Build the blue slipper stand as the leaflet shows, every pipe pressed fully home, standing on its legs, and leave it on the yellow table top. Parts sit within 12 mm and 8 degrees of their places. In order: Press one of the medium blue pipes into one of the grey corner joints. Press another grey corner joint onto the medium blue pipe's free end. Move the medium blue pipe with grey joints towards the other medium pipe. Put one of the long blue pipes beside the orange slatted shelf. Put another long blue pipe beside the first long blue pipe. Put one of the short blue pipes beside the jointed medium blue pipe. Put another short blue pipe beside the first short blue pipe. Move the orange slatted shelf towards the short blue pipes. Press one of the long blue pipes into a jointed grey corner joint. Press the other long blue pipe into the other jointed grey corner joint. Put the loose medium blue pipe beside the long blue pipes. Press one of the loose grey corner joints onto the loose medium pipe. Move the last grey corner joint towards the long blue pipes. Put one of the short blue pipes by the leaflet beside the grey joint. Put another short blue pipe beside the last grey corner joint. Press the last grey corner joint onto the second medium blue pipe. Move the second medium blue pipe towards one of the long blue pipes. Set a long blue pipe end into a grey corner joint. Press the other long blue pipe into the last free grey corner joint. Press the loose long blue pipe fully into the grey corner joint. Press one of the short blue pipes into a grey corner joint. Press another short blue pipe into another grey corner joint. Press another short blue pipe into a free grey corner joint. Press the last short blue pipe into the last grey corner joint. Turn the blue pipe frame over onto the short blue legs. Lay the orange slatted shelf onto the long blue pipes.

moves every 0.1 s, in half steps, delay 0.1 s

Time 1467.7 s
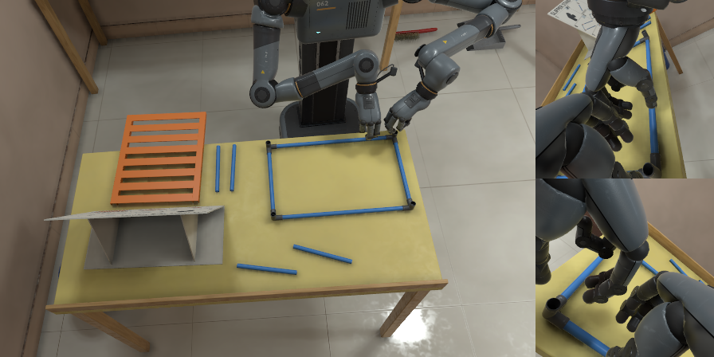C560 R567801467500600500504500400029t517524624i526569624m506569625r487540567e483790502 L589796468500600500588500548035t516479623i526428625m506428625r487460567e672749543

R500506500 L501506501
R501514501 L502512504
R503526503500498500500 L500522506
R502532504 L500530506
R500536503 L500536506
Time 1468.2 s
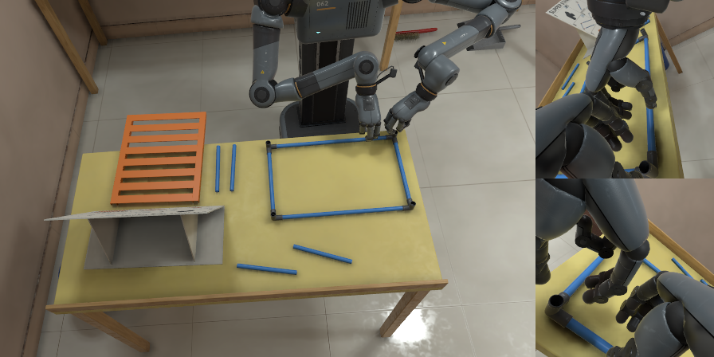C560 R567806468500600500505500400029t517524624i526569624m506569625r487540567e482791503 L589799469500600500588500548035t516479623i526428625m506428625r487460567e672750544

R501536501 L500536506
R501532501 L500530503
R500526500 L501524501
R500518500 L500516500
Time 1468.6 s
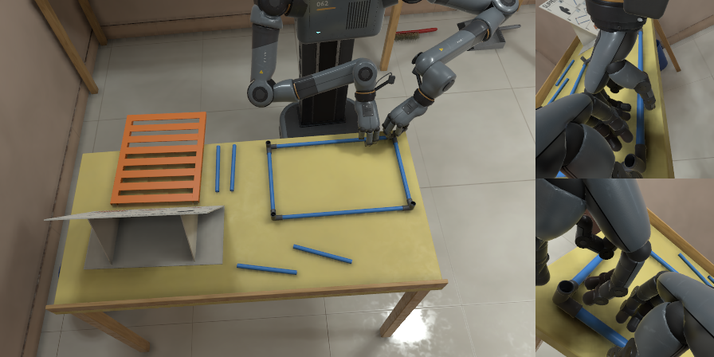C560 R567813468500600500505500400029t517524624i526569624m506569625r487540567e480792505 L589806470500600500588500548035t516479623i526428625m506428625r487460567e672753545

R500510500 L500510500
hold
R499504501
Rt500504500i500499501m500497500
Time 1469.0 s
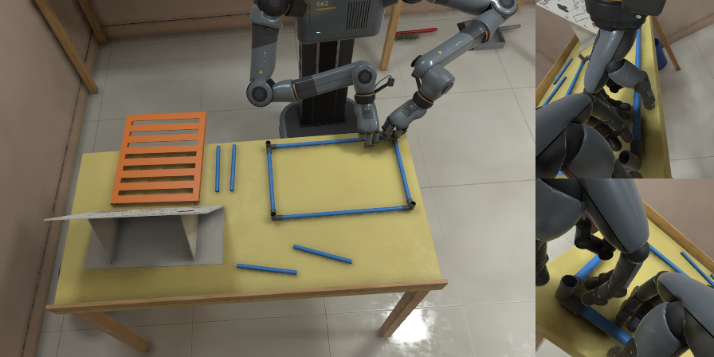C560 R567814468500600500505500400029t517524624i526569624m506569625r487540567e480792506 L589808470500600500588500548035t516479623i526428625m506428625r487460567e672754545

Rt500506500i500496501m500495500
Rm500495500
Rt500507500i499493500m500495500
Rt500506500i499492500m500495500
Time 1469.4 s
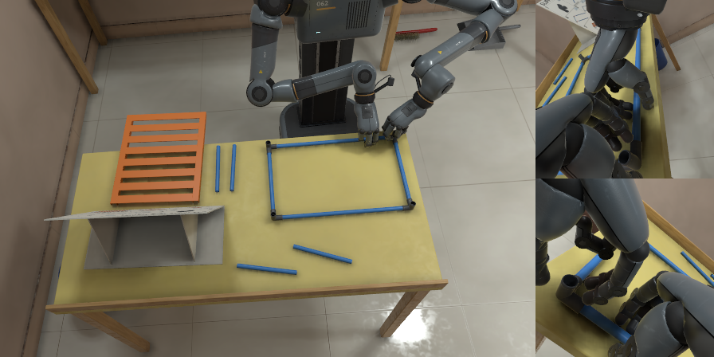C560 R568814468501600500505500400020t517529624i525566625m506564625r487540567e480792506 L589808470500600500588500548035t516479623i526428625m506428625r487460567e672754545

Rt500506500i499492499m500495500
Rt500506500i499491499m500495500
Rt500507499i499492499m500494500
Rt500505498i500496499m500498499
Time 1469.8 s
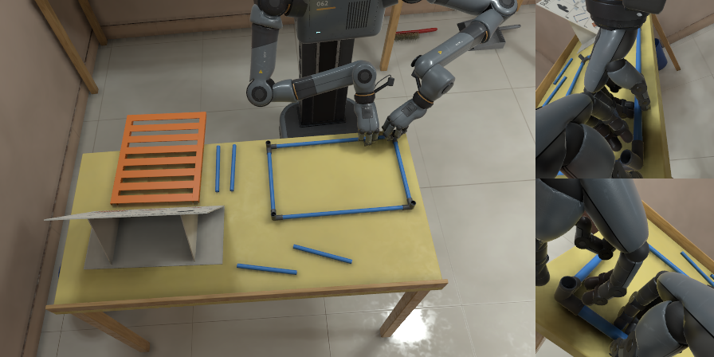C560 R568814468501600500505500400010t517533625i525559626m506559625r487540567e480792506 L589808470500600500588500548035t516479623i526428625m506428625r487460567e672754545

R499506499t501513495i499493497m500495497r500500498
Rt502520492i499491495m500493495r500500497
Rt502522492i499490496m500492496
Ri499489496r500500497
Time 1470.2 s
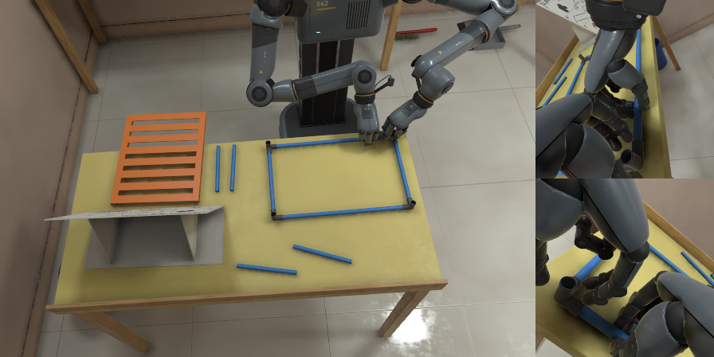C560 R568814468501600500505500400008t517534623i525559625m506559624r487540564e480792506 L589808470500600500588500548035t516479623i526428625m506428625r487460567e672754545

Rr500500497
Rm500491496r500500497
hold
Rr500500497
Lt500498500i500503500m500503500
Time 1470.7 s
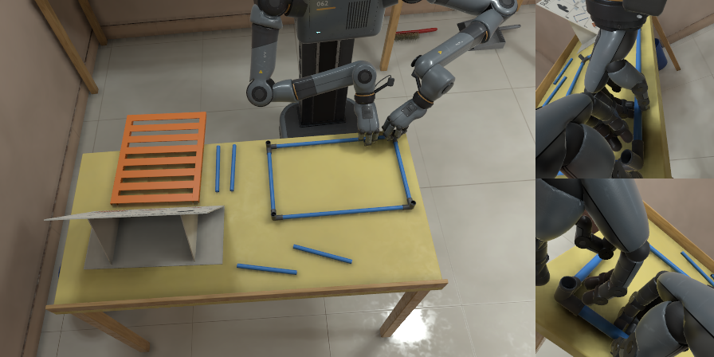C560 R568814468501600500505500400008t516534623i525558625m506559624r487540561e480792506 L589808470500600500588500548035t516479623i526428625m506428625r487460567e672754545

L499500501i500501500m500501500
Rr500501498 L497502503t501492499i500504499m500504499r500500498
Lt500497500i500503500m500503500r500499500
L497502503t501495499i500504499m500504499r500500499
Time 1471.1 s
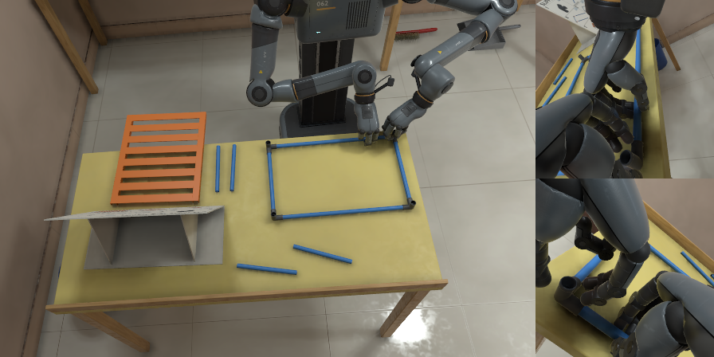C560 R568814468501600500505500400008t516534623i525558625m506559624r487541558e480792506 L589808470500600500588500548027t517474623i526431624m506430624r487460566e672754545

Rt503520493r500501499 Lt500501500i500500501m500501500r500500501
Lt500497500i500501500m500502500
Lt500492498i500503499m500504499r500500497
Lt500498501i500504500m500504501r500500501
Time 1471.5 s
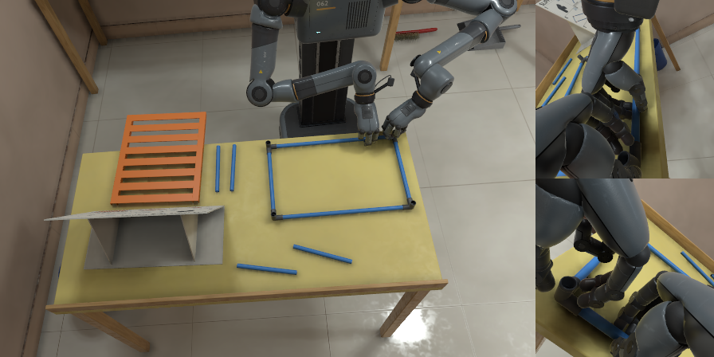C560 R568814468501600500505500400008t517534623i525558625m506559624r487542557e480792506 L589808471500600500588500548023t517472623i525432625m506433624r487460566e672754545

Lt500499501m500504501r500500501
Lt500505502i500502501m500503501
Lt500504500i500505500m500505500
Li500505500m500506500
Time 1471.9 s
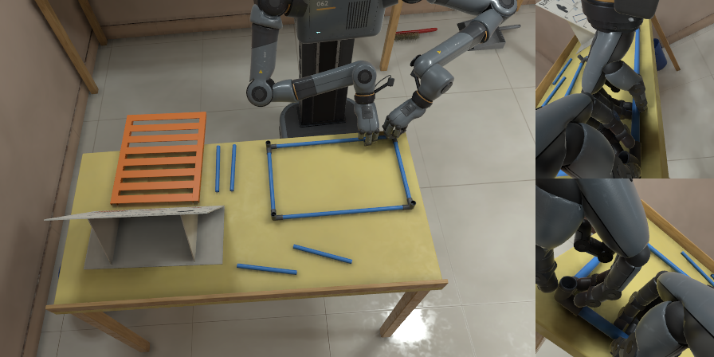C560 R568814468501600500505500400008t517534623i525558625m506559624r487542557e480792506 L589808471500600500588500548018t517471624i525436625m506438625r487460567e672754545

Li499506500m500506500
Li500505500m500500499
Li499506500
Li499506500
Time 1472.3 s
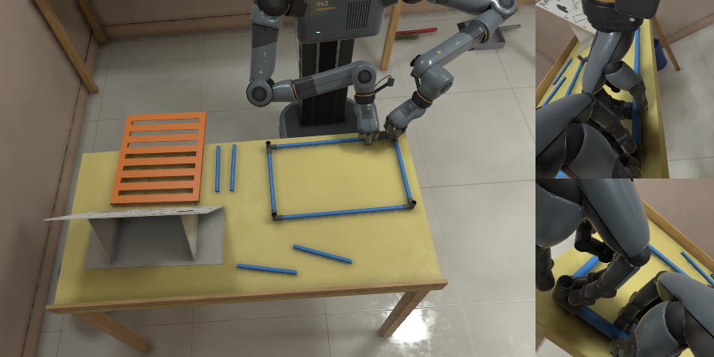C560 R568814468501600500505500400008t517534623i525558625m506559624r487542557e480792506 L589808471500600500588500548015t517474623i524443625m506441625r487460567e672754545

Lt500497500i500502499m500503499
Lt501490498i500504498m500506498r500500498
Lt501483496i500506497m500509497r500500497
Lt501482495i499507497m500509496
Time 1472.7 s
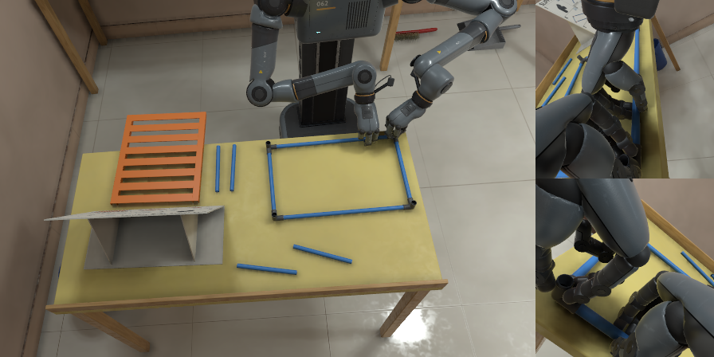C560 R568814468501600500505500400008t517534623i525558625m506559624r487542557e480792506 L589808471500600500588500548009t517470623i524447624m506442624r487460566e672754545

Lt501486496m500510496r500500497
Lt500490497i500504499m500509497r500500497
Li500503499r500500497
Lr500500497
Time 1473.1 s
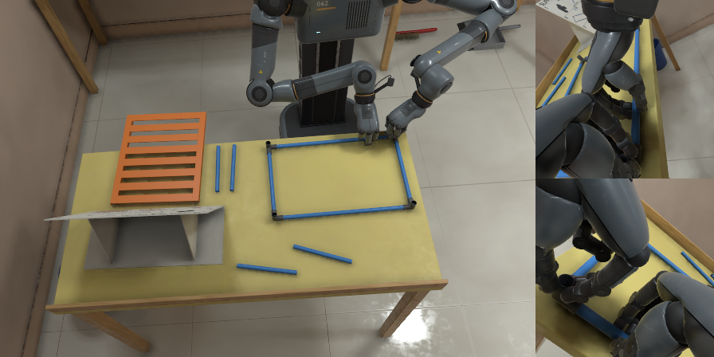C560 R568814468501600500505500400008t517534623i525558625m506559624r487542557e480792506 L589808471500600500588500548006t518469623i524449624m506443625r487460562e672754545

Lr500500497
Lt500492498i500502499m500506497r500500498
Lt500497499i500501500m500502499r500500501
Lt500501500i500499500m500499500r500500502
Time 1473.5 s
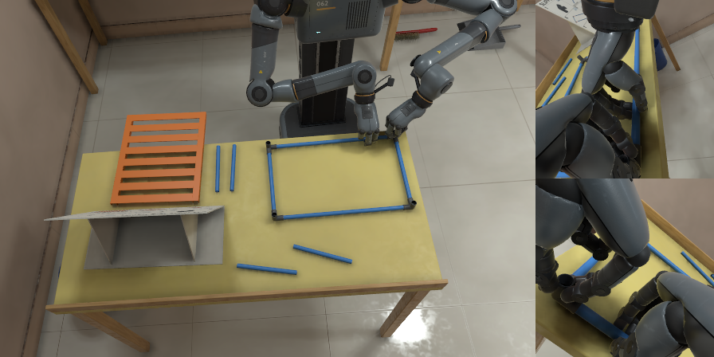C560 R568814468501600500505500400008t517534623i525558625m506559624r487542557e480792506 L589808471500600500588500548009t518471623i524448624m506442625r487460560e672754545

Lt500501500i500499500m500499500
Lt500502500i500498500m500498500
Lt500502500i500497500m500498500
Lt500506500i501492500m500493500r500500501
Li501487501m500492500r500500503
Lt500503500r500500504
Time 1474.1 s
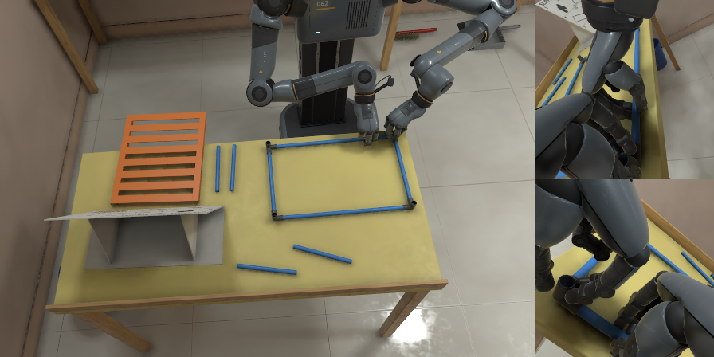C560 R568814468501600500505500400008t517534623i525558625m506559624r487542557e480792506 L589808471500600500588500548021t517476623i525440624m506435625r487460562e672754545

Lt499499501i501493501r500500504
Lt499498500i500497500r500500503
L500500497
hold
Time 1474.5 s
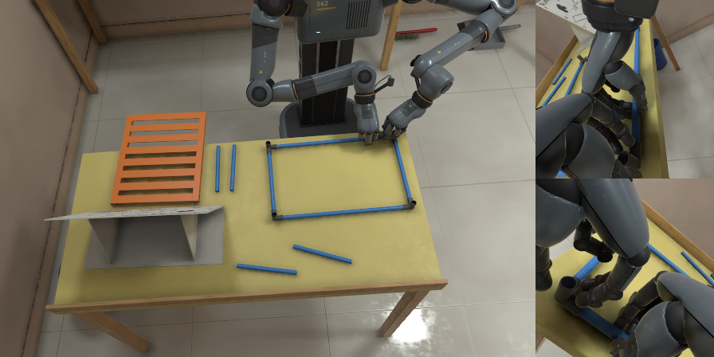C560 R568814468501600500505500400008t517534623i525558625m506559624r487542557e480792506 L589808471500600500588500548025t517475623i525433625m506432625r487460566e672754545

L503500497
L503500497t500498500i500502500m500504499
Lt500496500i500504500m500506499
Lt500496500i500504500m500505500
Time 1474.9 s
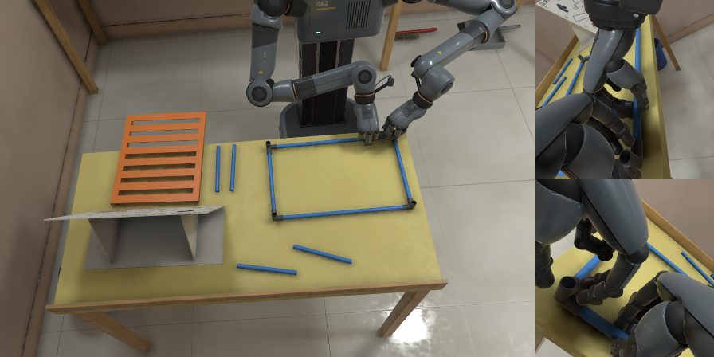C560 R568814468501600500505500400008t517534623i524558625m506559624r487542557e480792506 L589808470500600500588500548021t517473623i525435625m506435624r487460566e671754545

Lt500496500i500505500m500504500
Lt500497500i500505500m500504500
Lt500497500i500505500m500505500
Lt500497500i500505500m500505500
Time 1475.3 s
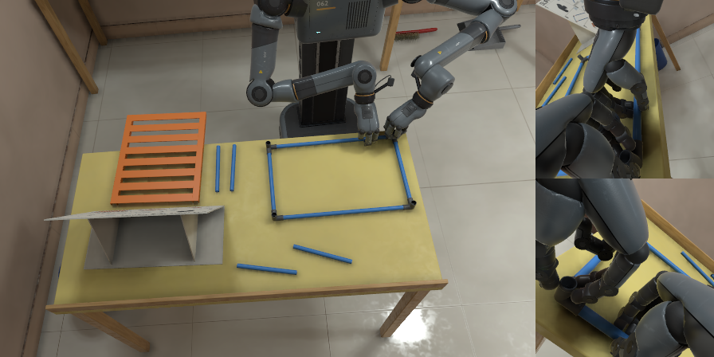C560 R568814468501600500505500400008t517534623i524558625m506559624r487542557e480792506 L589808470500600500588500548012t517469623i525440625m506441625r487460566e671754545

Lt500501500i500501500m500505500
Lt501494499i500503499m500502499
Lt502486496i500506498m500504497r500500497
Lt502482494i499507497m500505496
Lm500506496r500500497
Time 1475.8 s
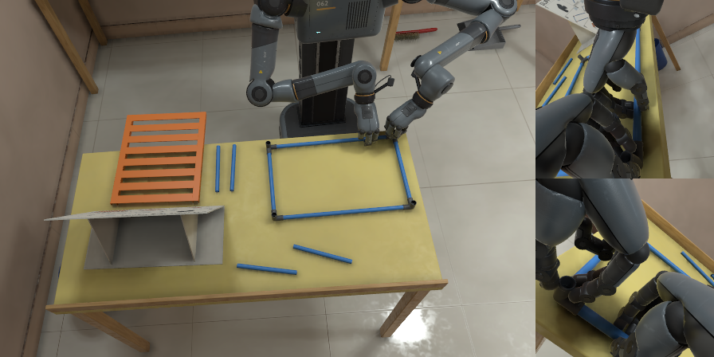C560 R568814468501600500505500400008t517534623i524558625m506559624r487542557e480792506 L589808470500600500588500548009t517467623i525442625m506442624r487460565e671754545

Li499509497m500508497r500500497
Lr500500497
Lr500500497
Rt504524491i499487495m500490496r500501500 Lt502481494i499511496m500510496r500500497
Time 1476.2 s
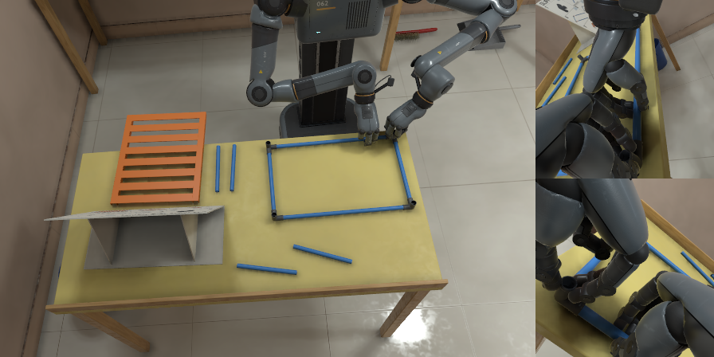C560 R568814468501600500505500400008t517534623i525558625m506559624r487542557e480792506 L589808470500600500588500548008t517467623i524442625m506442624r487460561e671754545

Rt505530487i499484493m500488494 Lt503475491i499514495m500512494
R500502500t505531487i499483493m500487494 L500504500t503474489i499514494m500513493r500499498
R503502500t505531486 L499506499t503473489i499515494m500514493
R506500500 L499508499t504471488i499515494r500499499
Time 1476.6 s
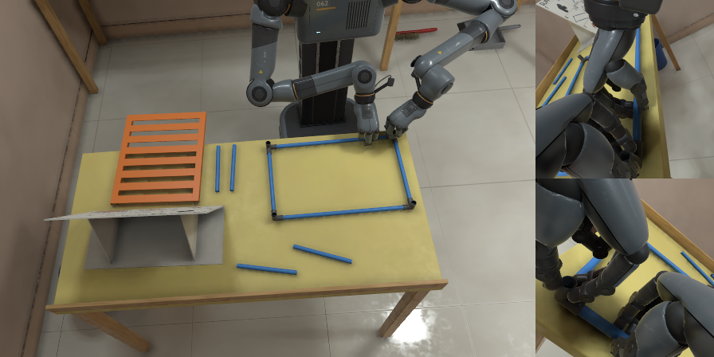C560 R568814468501600500505500400007t516535624i524558625m506559624r486543557e480792506 L589809470500600500588500548007t516467623i524443624m506443624r487459558e671754545

R508500500 L499510499t504470487r500499499
R511500499 Lr500499499
R513498501 L497510500r500499499
R516498501e511496491
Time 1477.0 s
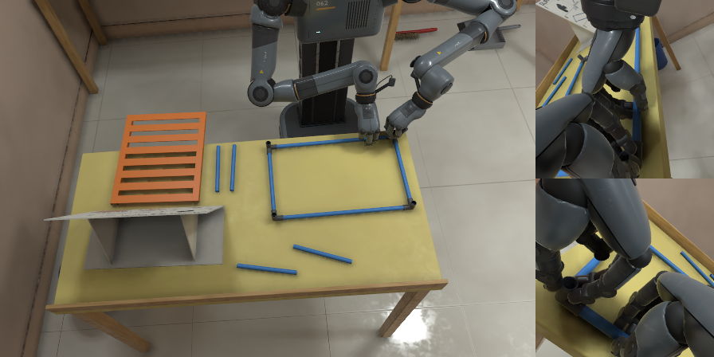C560 R568814468500600500504500400007t516535623i525558625m506559624r486543557e481792505 L589809470501600500588500548007t516468623i524444624m506444624r487458557e671754545

R517500502 L494510500
Li499511496
R514498502
Rt508530487m500486493
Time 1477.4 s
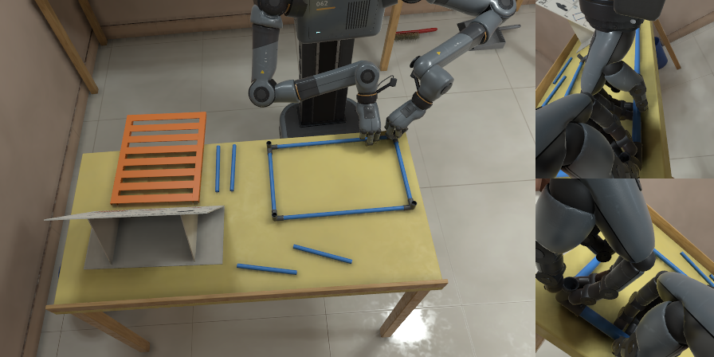C560 R569814468499600500504500400007t515535623i525558625m506559624r486543557e482792504 L589809470501600500588499548007t515469624i524446624m506445624r486457557e671755545

R514500502
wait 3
R507500501
R504498501 L496508502
R499498501 L499506501t506467486i499509496m500511495
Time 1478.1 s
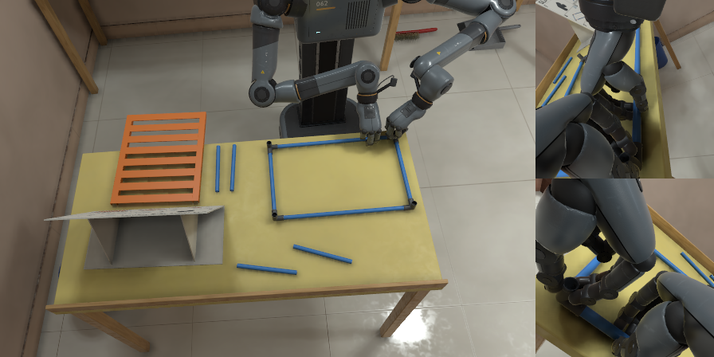C560 R569814468500600500504500400007t515535623i525558625m506559624r486543557e482792504 L589809470501600500588499548007t515469624i524446624m506445624r486457557e671755545

R493498502 L501506501
R490498499 L503506503
R490500499 Li499512495m500513493
L504506501
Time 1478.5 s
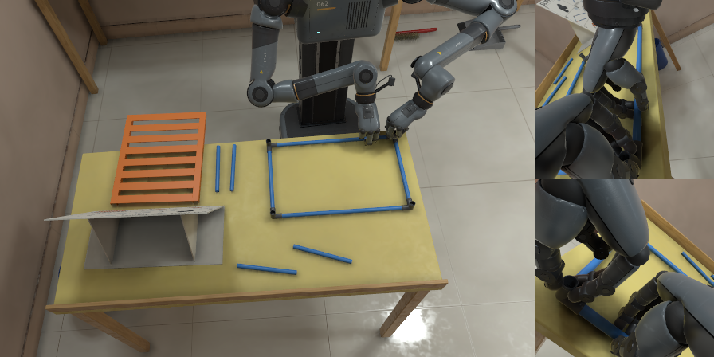C560 R568814468501600500505500400007t517535623i525558625m506558624r486543557e480792505 L589809470500600500588500548007t516466623i524443625m506442625r486457557e672754545

Li499515494m500515492
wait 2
Rt503516495i499491497m500493497 Lt502485495i499508497m500508496
Rt499500500i500499500m500499500 Lt500499500i500500501m500501500
Rt500499500i500501500m500501500 Lt500501500i500499500m500499500
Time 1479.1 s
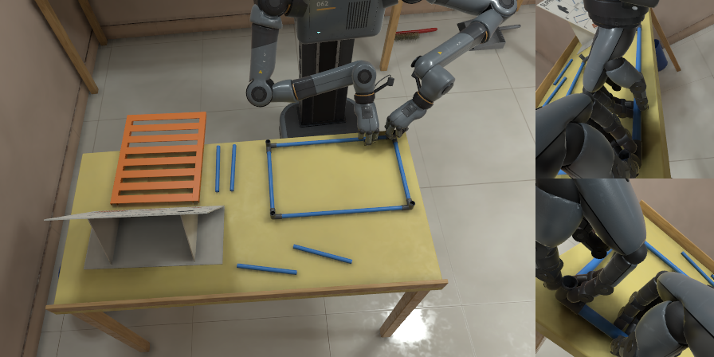C560 R567814468501600500505500400009t517534624i525559625m506559625r486543557e480792505 L589809470500600500588500547008t516467623i525442625m506442625r486457557e672754545

R496500499t500499500i500502500m500502500 Lt500501500i500499500m500498500
Rt500499499i500502499m500502499 Lt500502500i500499499m500498500
Rt500498500i500503500m500503500 Lt500503500i500498499m500498500
Rt500492499i501508500m500508500r500499504 L500502500t500508500i501491499m500491500r500501504
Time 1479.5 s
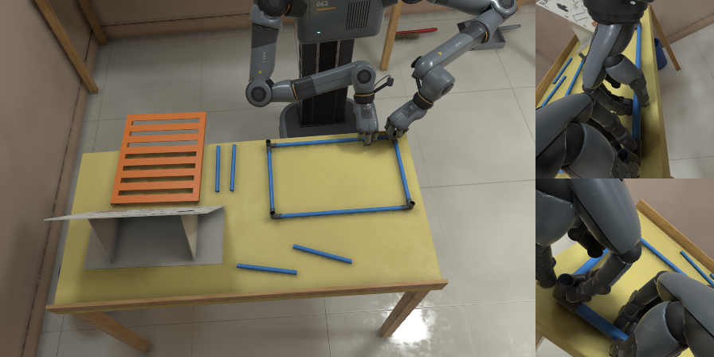C560 R567814468500600500505500400013t517532624i525562625m506561624r486543557e479792505 L590809470500600500588500548013t516469623i525439625m506439625r486457557e672754545

Rt500488500i501511500m500511500r500499505 Lt500511500i501486499m500488499r500502506
Rt500491500r500499505 Lt501508500i501485499r500502507
Rr500499505 Li501489499m500496500r500501505
Rt500499500r500499505 Li500499500r500500504
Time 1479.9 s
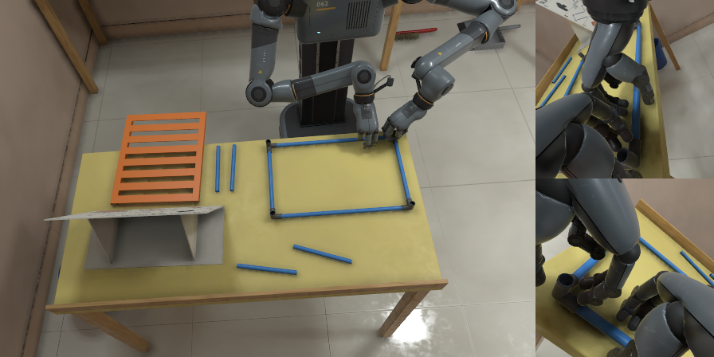C560 R567814468500600500505500400034t517521624i526572625m506572624r487541563e479792505 L589810470500600500588500548036t517478623i526424624m506427624r487460564e672754545

Rr500499504 Li500503501
R500496500 L500496500i500505501r500500502
R500488500 L500488500
R499476499 L500476500
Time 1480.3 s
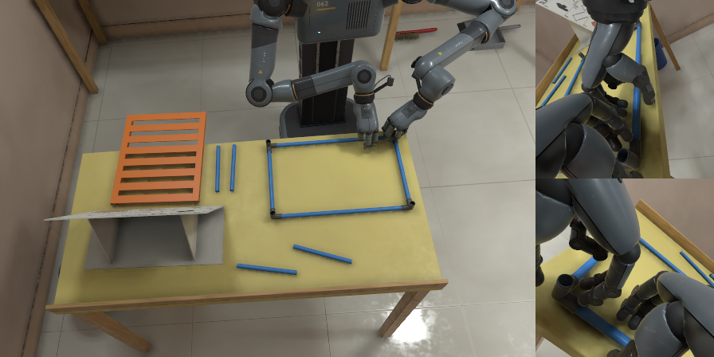C560 R567813468500600500505500400035t517521624i526572625m506572624r487540566e480792505 L590808470500600500588500548035t517479623i526427624m506428625r487460567e672754545

R499462499 L500462500499500501500
R494454492496502502500t500501500i500499500 L500456500497500503500
R489452479489502501500t501507499i500496499m500497499r500500499 L501454501495500509500
R481460461483504501500t500502500i500498500m500498500r500500501e485480478 L501460501492500515500
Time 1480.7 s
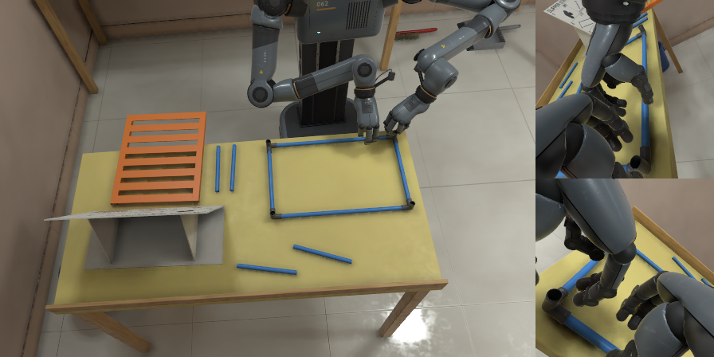C560 R566804466500600496504496400032t517523623i526571625m506572624r487540566e481790502 L590800470497600498588503548035t517479623i526428624m506428625r487460567e673748547

R473470443475506501500t500505500i500498500m500498500r500499500e473476479 L503472503488500522500
R466480433469508502500t500511498i500495499m500495499r500500498e466476483 L503482503486502528500
R465484428466508502500t500501500i500499500m500499500r500500499e462478488 L506486503485500529500
R463486427466508502500t500496501r500500501e463478491 L507488501485500529500e502488542
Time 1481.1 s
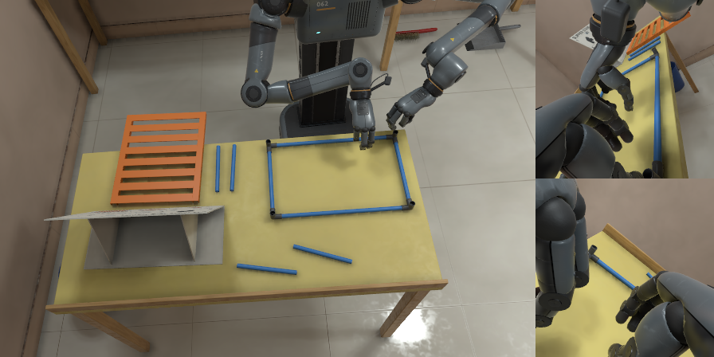C560 R559799451498597476499476403020t517531622i525567624m506568623r487540565e474785499 L590794470479597488585524546035t517479623i526428624m506428625r487460567e675743556

R462486426466508502500t500493501i500503501m500502501e466478493 L504490501487500526500
R463486424465508501500r500500501e467480495 L503494500490500520500
R462486423465508501500e473480494 L501496501494500513500
R463488424467510500500e476482494 L501498501496500507500
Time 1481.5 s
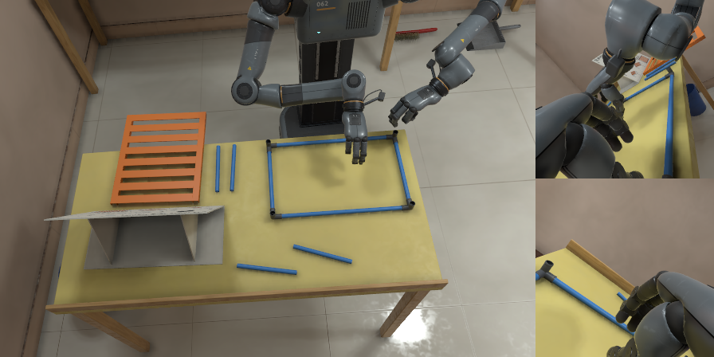C560 R551795434495588452494452413029t517524623i526570625m506569624r487540567e467781497 L590793470464591481580541543035t517479623i526428624m506428625r487460567e674746562

R463490424470510500500e481482494
R463494424479508500500e487484494
R461498420493508499500e492484491
R463504419508508497500e499482486
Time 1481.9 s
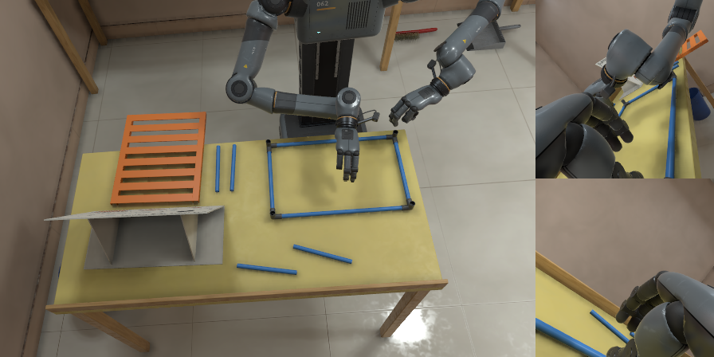C560 R543793417491580440489440421029t517524623i526570625m506569624r487540567e465777495 L590792470463591480580542543035t517479623i526428624m506428625r487460567e674747563

R463510419522508493500e505480483
R464512417529508491500e512478478
R464512417534506492500
R464512417535506491500
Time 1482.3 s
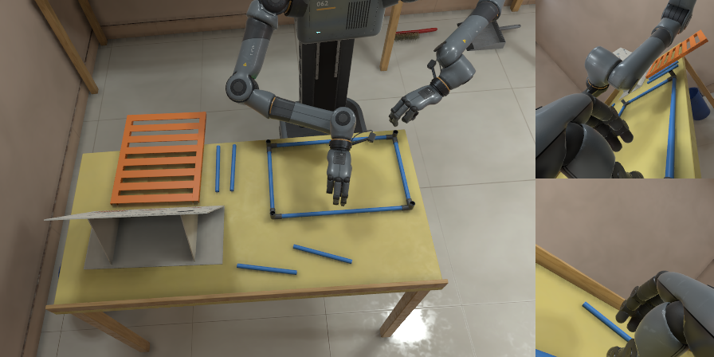C560 R535796399492590458481457412029t517524623i526570625m506569624r487540567e467772491 L590792470463591480580542543035t517479623i526428624m506428625r487460567e674747563

R464514417535508491500
R464516417534508492500
R465516416534506492500
R467516420531506493500
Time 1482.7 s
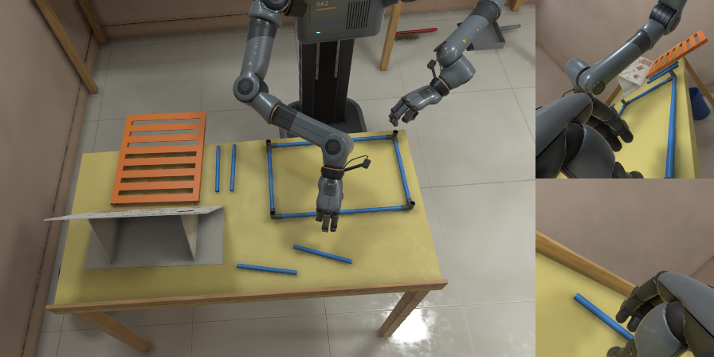C560 R526799381496598482473482405029t517524623i526570625m506569624r487540567e477765483 L590792470463591480580542543035t517479623i526428624m506428625r487460567e674747563

R471514431528506493500
R479512449524504494500
R487506467514502496500
R495502482507502498500
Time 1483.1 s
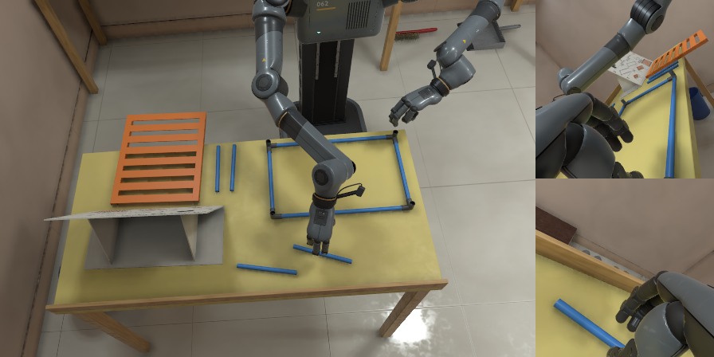C560 R521802370500600499469499405029t517524623i526570625m506569624r487540567e492755477 L590793470463591480580542543035t517479623i526428624m506428625r487460567e674747563

R500502494
hold
hold
hold
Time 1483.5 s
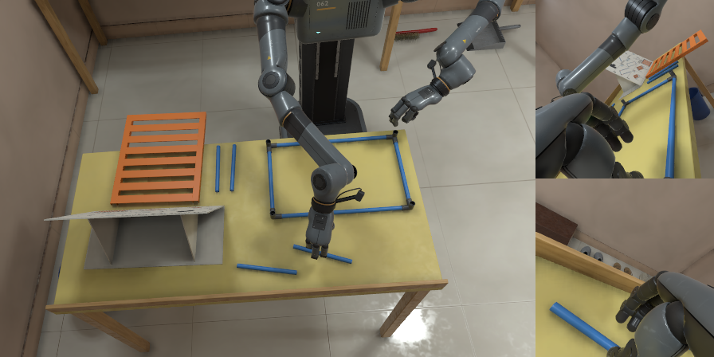C560 R521802369500600500469500405029t517524623i526570625m506569624r487540567e494754477 L590793470463591480580542543035t517479623i526428624m506428625r487460567e674747563

hold
R501506499
R501514496
R501524493
R500532492
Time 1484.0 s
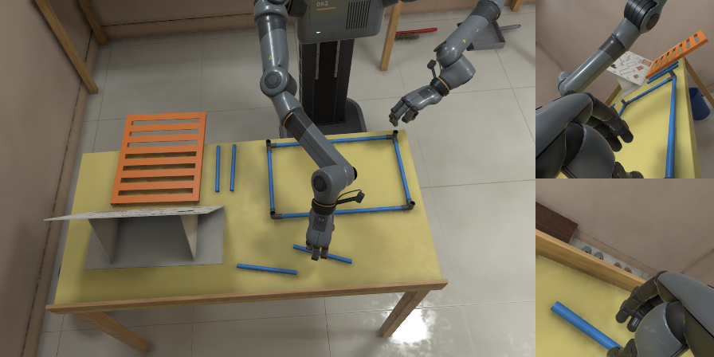C560 R521805368500600500469500405029t517524623i526570625m506569624r487540567e497754477 L590792470463591480580542543035t517479623i526428624m506428625r487460567e674747563

R500538494
R501538496
R501534499e529498504
R500526500e520498502
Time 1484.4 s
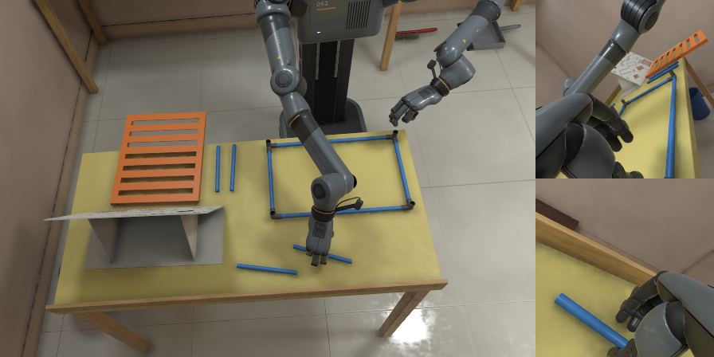C560 R521813367500600500469500405029t517524623i526570625m506569624r487540567e504754477 L590793470463591480580542543035t517479623i526428624m506428625r487460567e674747563

R499516499e514498502
R499516501e511502502
R499518501e506504503
Rt500502500i500498500m500498500
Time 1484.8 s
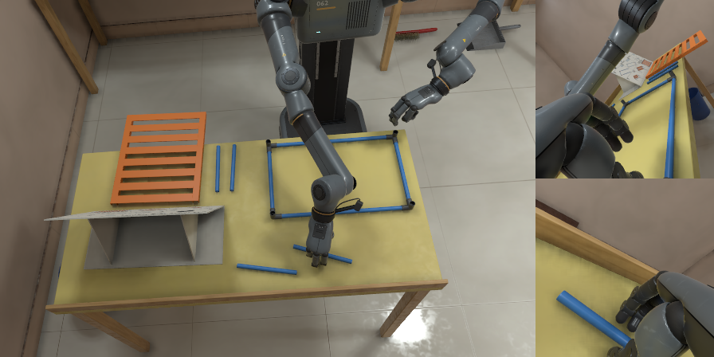C560 R521813367500600499469499405029t517524623i526569624m506569624r487540567e506753478 L590792471463591480580542543035t517479623i526428624m506428625r487460567e674747563

Rt500505500i500496500m500496500
hold
Ri500495500m500496500
Rt500506500i499495500m500496500
